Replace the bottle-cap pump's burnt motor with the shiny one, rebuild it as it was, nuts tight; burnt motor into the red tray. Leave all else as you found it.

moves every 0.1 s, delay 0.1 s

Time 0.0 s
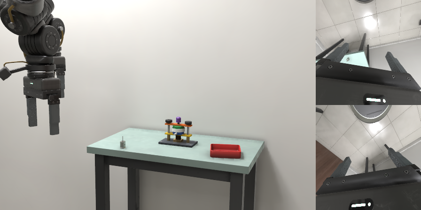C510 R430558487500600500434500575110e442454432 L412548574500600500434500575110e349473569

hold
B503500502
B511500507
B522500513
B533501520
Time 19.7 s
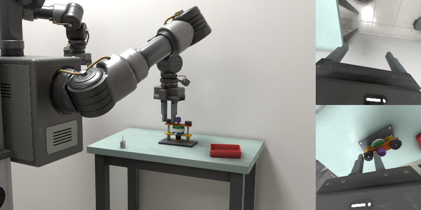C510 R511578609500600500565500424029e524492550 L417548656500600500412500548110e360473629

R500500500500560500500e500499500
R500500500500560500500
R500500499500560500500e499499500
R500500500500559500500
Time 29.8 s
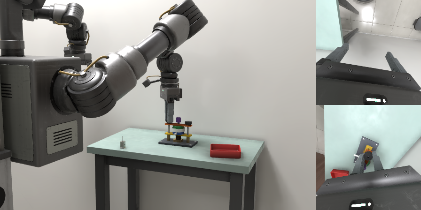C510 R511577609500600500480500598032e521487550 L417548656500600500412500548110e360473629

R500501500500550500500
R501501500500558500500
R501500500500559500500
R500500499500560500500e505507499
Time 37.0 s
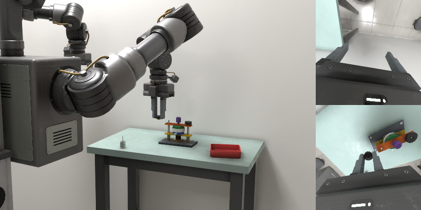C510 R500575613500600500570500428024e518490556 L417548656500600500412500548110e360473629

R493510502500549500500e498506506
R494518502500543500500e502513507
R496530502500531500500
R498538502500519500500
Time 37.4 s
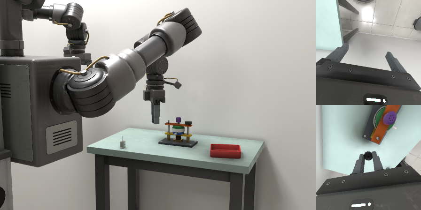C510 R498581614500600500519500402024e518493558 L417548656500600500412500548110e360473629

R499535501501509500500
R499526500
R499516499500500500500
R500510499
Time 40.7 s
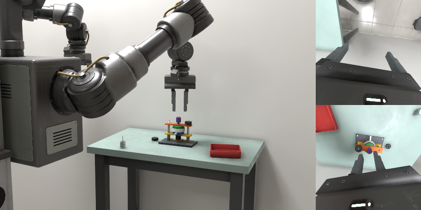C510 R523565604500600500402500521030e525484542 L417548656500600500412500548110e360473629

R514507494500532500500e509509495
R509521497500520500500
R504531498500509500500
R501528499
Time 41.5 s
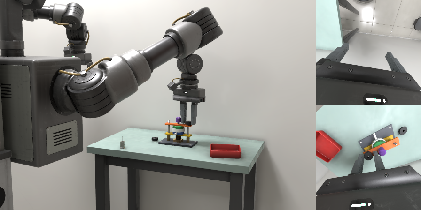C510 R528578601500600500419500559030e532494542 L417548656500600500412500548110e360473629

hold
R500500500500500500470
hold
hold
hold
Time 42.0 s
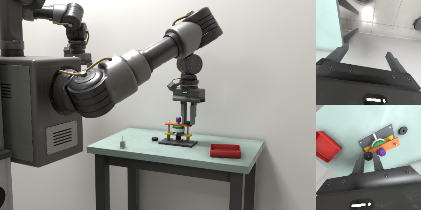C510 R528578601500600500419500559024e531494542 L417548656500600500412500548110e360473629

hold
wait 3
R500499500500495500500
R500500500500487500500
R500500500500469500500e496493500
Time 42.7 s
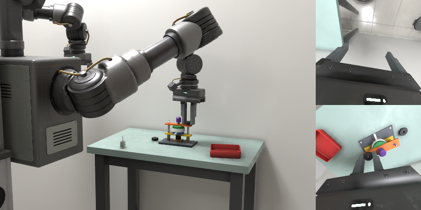C510 R528578601500600500415500552024e531493542 L417548656500600500412500548110e360473629

R500500500500450500500
R500499500500442500500
R500499500500441500500e498496499
R500499500500442500500e500500500
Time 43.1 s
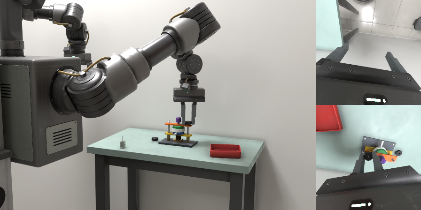C510 R528578601500600500403500475024e530490541 L417548656500600500412500548110e360473629

R500499500500442500500
R500499500500441500500e499498500
R501500500500441500500e501502500
R501499500500441500500
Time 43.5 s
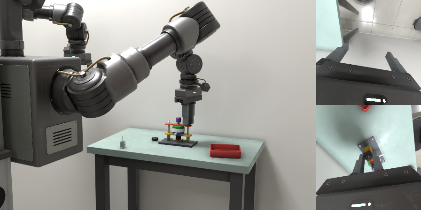C510 R528578601500600500458500409024e530490541 L417548656500600500412500548110e360473629

R501499500500442500500e501501500
R501499501500441500500
R501500501500441500500e501501500
R501500501500441499500
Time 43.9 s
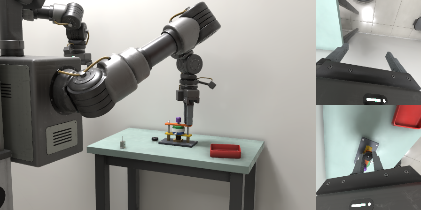C510 R528578601499600500543500409024e530490541 L417548656500600500412500548110e360473629

R501499501500441499500e500500500
R501499501500441500500
R501499501500442500500e501502500
R501499501501441500500
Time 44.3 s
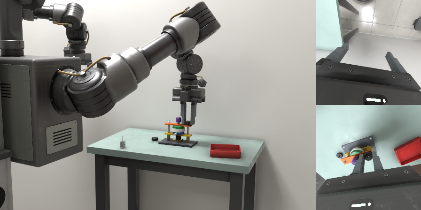C510 R528578601500600499597500474024e530491542 L417548656500600500412500548110e360473629

R500499501501441500500e501501499
R500499501501440500500
R500499501500441500500e500500500
R500499501500441500500
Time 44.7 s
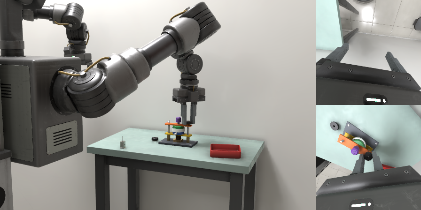C510 R528578601500600500581500558024e530490541 L417548656500600500412500548110e360473629

R500500501500441500500e500500500
R500499501500441500500
R500499501500442500500
R500499501500453500500
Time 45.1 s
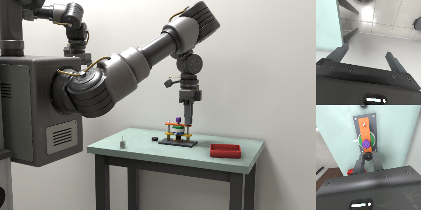C510 R528578601500600500508500600024e529489542 L417548656500600500412500548110e360473629

R500500501500466500500
R500500501500482500500
R500500500500493500500
hold
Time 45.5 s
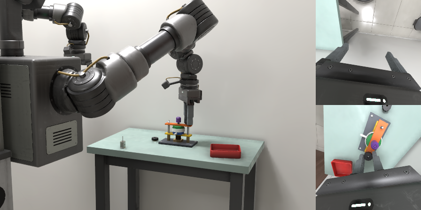C510 R528578601500600500475500597024e528488542 L417548656500600500412500548110e360473629

hold
R500500501500505500510
R500499501500513500505
R500499501500532500500
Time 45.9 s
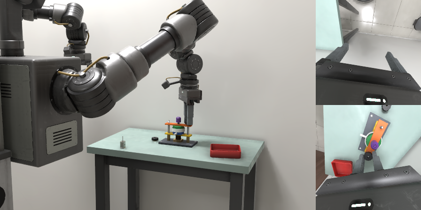C510 R528578601500600500483500599024e528488542 L417548656500600500412500548110e360473629

R500499501500550500500
R500499501500560500500
R500500500500560500500
R500501499500560500500
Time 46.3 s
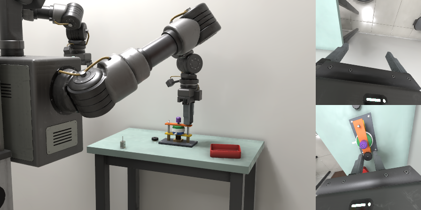C510 R528577602500600500559500580029e531492542 L417548656500600500412500548110e360473629

R499500499500561500500e505508499
R499500500500560500500e501502500
R499500500500560500500
R500500500500560500500e499498500
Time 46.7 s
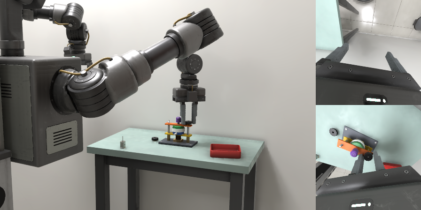C510 R528578602500600500599500515029e532494542 L417548656500600500412500548110e360473629

R501500500500560500500
R500499500500560500500e499498500
R499500500500561500500e500499499
R499500500500560500500e498497499
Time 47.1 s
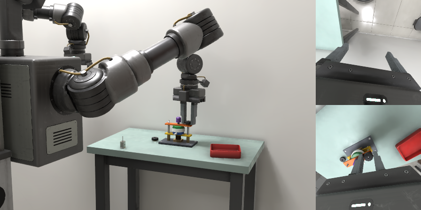C510 R528578602500600500565500424029e532494542 L417548656500600500412500548110e360473629

R500500500500560500500
R500499500500559500500e500500500
R500500500500560500500e499498500
R500500500500560500500
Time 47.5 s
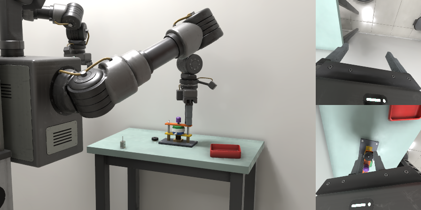C510 R528578602500600500483500402029e532494541 L417548656500600500412500548110e360473629

R500500499500560500500e500499500
R500500500500559500500
R500499500500560500500e499498500
R500500500500561500500e499500500
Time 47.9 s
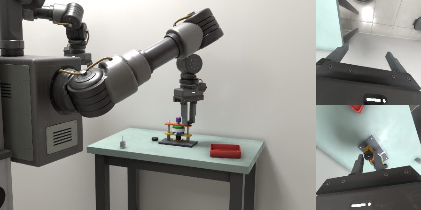C510 R528578602500600500412500452029e532494542 L417548656500600500412500548110e360473629

R500499500500558500500e499499500
R499500500500547500500e499498500
R500500500500534500485
R500500499500514500500
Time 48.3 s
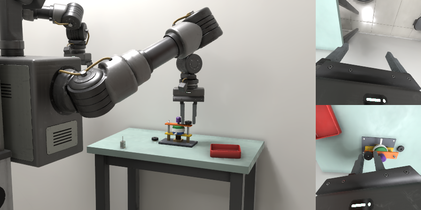C510 R528578602500600500402500520029e532494542 L417548656500600500412500548110e360473629

R500500499500494500500
R500500500500469500500e497494499
R500500500500450500500
R500500500500442500500
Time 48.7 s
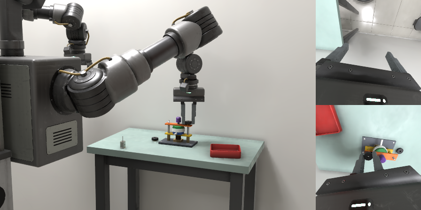C510 R528578602500600500402500483024e531492542 L417548656500600500412500548110e360473629

R500500500500440500500
R501500500500440500500
R501500500500439500500e498497500
R501500500500441500500e500500500
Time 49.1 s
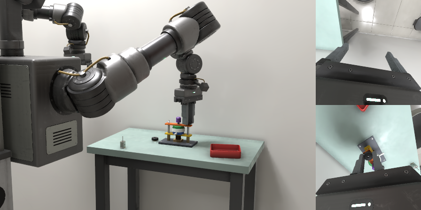C510 R528578601500600500452500412024e530490541 L417548656500600500412500548110e360473629

R501500500500441500500e500500501
R501500500500441500500e500501501
R501500501500440499500e500501501
R501500501500440499500e500501501
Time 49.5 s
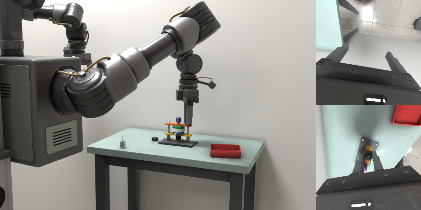C510 R528578601500600500538500408024e530490541 L417548656500600500412500548110e360473629

R501500501500440499500
R501500501500440499500e500501501
R501500501500440499500
R501500501500440500500e500501501
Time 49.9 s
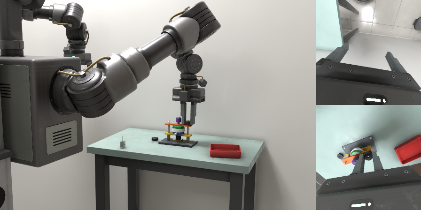C510 R528578601500600500596500471024e530490541 L417548656500600500412500548110e360473629

R501500501500440500500
R500500501500440499500e500501501
R500500502500440500500
R500500501500439500500e501502501
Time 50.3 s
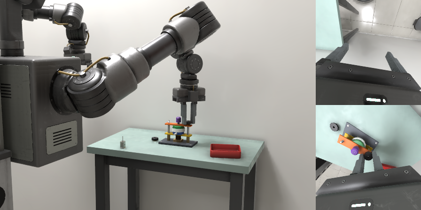C510 R528578601500600500583500556024e529490541 L417548656500600500412500548110e360473629

R500500501500439500500
R500500501500440500500e501501500
R499500501500442500500
R499500501500452500500
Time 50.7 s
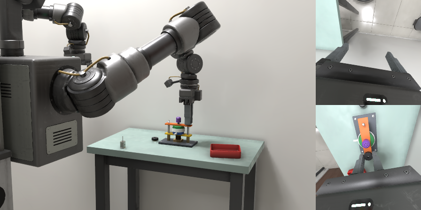C510 R528578601500600500509500600024e529490541 L417548656500600500412500548110e360473629

R499500501500465500500
R499500501500480500500
hold
hold
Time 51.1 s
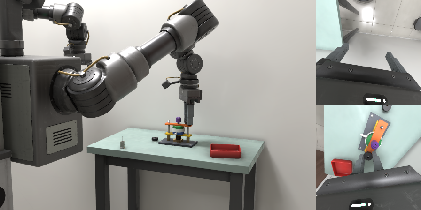C510 R528578601500600500475500597024e528488542 L417548656500600500412500548110e360473629

hold
R499500500500505500510
R499500500500513500505
R499500500500532500500
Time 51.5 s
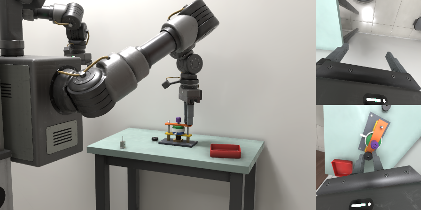C510 R528578602500600500483500599034e529489542 L417548656500600500412500548110e360473629

R500500500500550500500
R501500500500558500500
R501500500500560500500
R500500500501560500500
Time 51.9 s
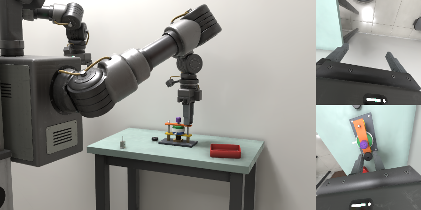C510 R528578602500600500550500586029e531492542 L417548656500600500412500548110e360473629

R499500500501560500500e501502499
R499500500500560500500
R499499500500560500500e499499501
R500500500500560500500e500498500
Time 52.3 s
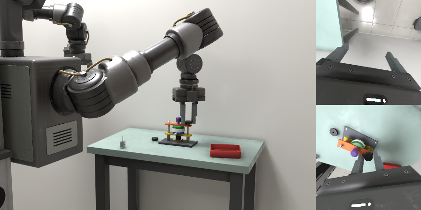C510 R528578602500600500600500504029e532494541 L417548656500600500412500548110e360473629

R500499500500560500500e499497500
R500500500500560500500e499499500
R500500500500560500500
R500500500500561500500e500500500
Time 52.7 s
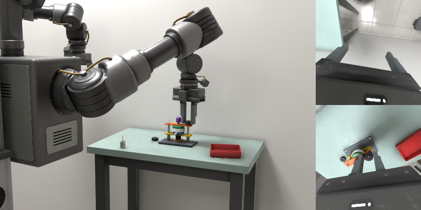C510 R528577602500600500565500424029e532494542 L417548656500600500412500548110e360473629

R500500500500559500500
R500499500500559500500e498497500
R500500499500560500500
R500499500500561500500e499498499
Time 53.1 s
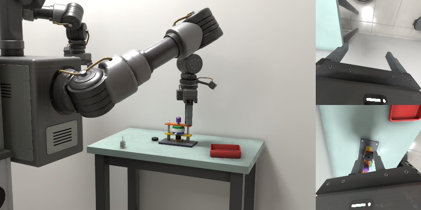C510 R528577602500600500482500402029e532494541 L417548656500600500412500548110e360473629

R500500500500560500500e500500500
R499500500500560500500e500499500
R500501500500560500500e500500500
R500500500500560500500e499499500
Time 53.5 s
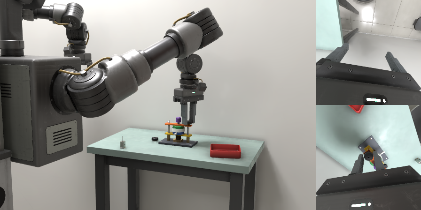C510 R528578602500600500412500452029e532494542 L417548656500600500412500548110e360473629

R500499500500558500500e499498499
R500499500500549500500
R500500499500534500485
R500501499500514500500
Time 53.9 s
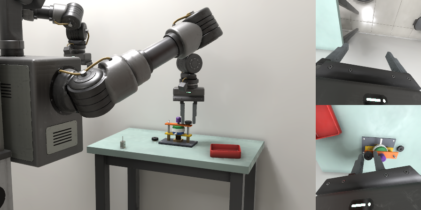C510 R528577602500600500402500520029e532495542 L417548656500600500412500548110e360473629

R500500500500494500500
R500500500500470500500e496493500
R500500500500450500500
R500500500500441500500
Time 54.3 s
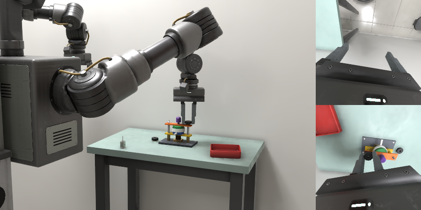C510 R528577602500600500401500483024e531493542 L417548656500600500412500548110e360473629

R500500500500439500500e494490500
R501500500500439500500e496494500
R501500500500440500500
R501500500500441500500e501501500
